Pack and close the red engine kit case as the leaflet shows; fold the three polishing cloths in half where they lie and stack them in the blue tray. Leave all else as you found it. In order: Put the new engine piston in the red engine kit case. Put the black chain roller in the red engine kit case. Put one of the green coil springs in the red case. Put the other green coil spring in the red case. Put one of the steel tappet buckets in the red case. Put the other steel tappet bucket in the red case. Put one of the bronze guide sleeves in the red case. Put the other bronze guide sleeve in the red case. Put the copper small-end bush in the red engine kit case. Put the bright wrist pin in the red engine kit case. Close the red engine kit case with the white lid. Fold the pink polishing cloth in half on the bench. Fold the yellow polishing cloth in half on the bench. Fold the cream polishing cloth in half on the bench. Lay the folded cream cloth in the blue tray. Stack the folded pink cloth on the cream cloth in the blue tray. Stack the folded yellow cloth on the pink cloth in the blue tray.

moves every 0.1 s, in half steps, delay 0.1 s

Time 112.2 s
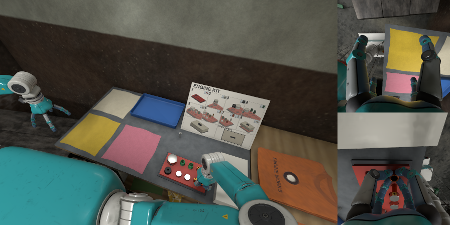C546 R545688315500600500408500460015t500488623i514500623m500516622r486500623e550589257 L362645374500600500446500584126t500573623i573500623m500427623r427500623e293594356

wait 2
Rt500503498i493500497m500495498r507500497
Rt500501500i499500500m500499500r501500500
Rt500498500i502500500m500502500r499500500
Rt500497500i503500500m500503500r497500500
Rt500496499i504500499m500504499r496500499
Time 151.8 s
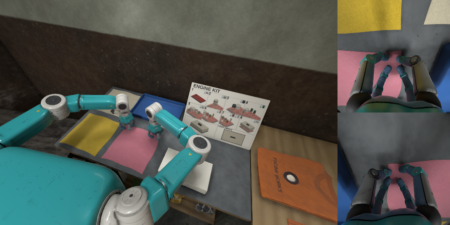C546 R485693385501600500409500459017t500487623i523500623m500517623r484500624e533638331 L443693401500600500459500591017t500515623i523500623m500485623r483500623e376625376

R493502499t500505500m500495500r507500499 L503500494t500495500m500505500r505500500
R494502497t500505500m500495500r507500499 L504500496t500495500m500505500r505500500
R494502497t500505500m500495500r507500499 L504500493t500495500m500505500r506500500
Rt500505500m500494500r503500499 Lt500495500m500505500r506500500
R496502496500500500500t500505500m500494500r502500499 Lt500495500m500506500r506500500
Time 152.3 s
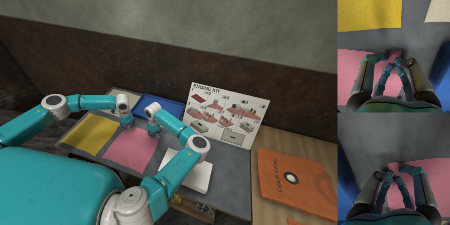C546 R484693386500600500409500459004t500494623i523500623m500512624r489500625e533638331 L443693400500600500459499591004t500508623i523500624m500491623r489500624e377625376

Rt500506500m500494500 Lt500495499i500500499m500506500r506500499
Rt500504499i498500499m500497498r505500498 Lt500494499m500508501r507500499
Rt500510493i484500493m500484490r519500490 Lt500494499m500508500r509500501
Rt500519486i472500485m500473480r532500479 Lt500493499
Rt500523480i467500478m500467471r537500470 Lt500494498i499500500m500506498r511500498
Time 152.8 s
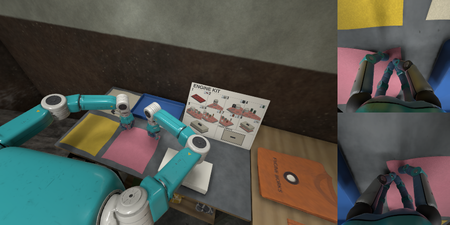C546 R484693385500600500409500459000t500499623i515500620m500507623r491500624e533638331 L444692400500600500459500591000t500506625i523500623m500495627r492500627e377625376

Rt500523481i478500485m500467472r534500471 Lt500486491i486500494m500522489r521500487
Lt500477483i473500486m500536476r535500475
Ri481500487 Lt500472477i468500479m500544464r542500463
Lt500473479i478500486r542500465
Li483500488
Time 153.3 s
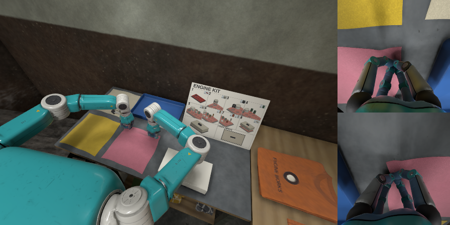C546 R484693385500600500409500459000t500499622i508500618m500506623r493500623e533639331 L444692400501600501459500591000t500503624i508500617m500496627r494500627e377625376

Ri481500486
Li483500488
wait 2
R501496499 L496502499
R501490496 L494498497
R500480494 L496488496
R497472494 L496478493
R497472494 L497472491
R497478494 L497476494
